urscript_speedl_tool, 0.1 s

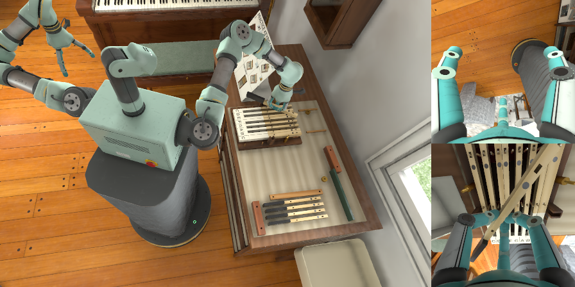R 343 941 714, 0 100 3, -44 2 -90, 6, tips 0 -15 145, 5 7 142, -6 7 142. L -582 783 814, 0 100 0, 91 0 42, 142, tips 0 82 147, 71 -41 147, -71 -41 147. Base. Camera 1082, 4 88 47, 100 -5 0

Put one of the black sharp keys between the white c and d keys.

speedl(in_tool([0.006, -0.082, 0.020, -0.03, -0.05, -1.24]), a=5) # right
rq_move(230) # right
set_thumb([0.000, 0.000, 0.000]) # right
set_index([0.000, 0.000, 0.000]) # right
set_middle([0.000, 0.000, 0.000]) # right
speedl(in_tool([0.000, 0.000, 0.000, 0.00, 0.00, 0.00]), a=5) # left
rq_move(0) # left
set_thumb([0.000, 0.000, 0.000]) # left
set_index([0.000, 0.000, 0.000]) # left
set_middle([0.000, 0.000, 0.000]) # left
set_base([0.000, 0.000, 0.00])
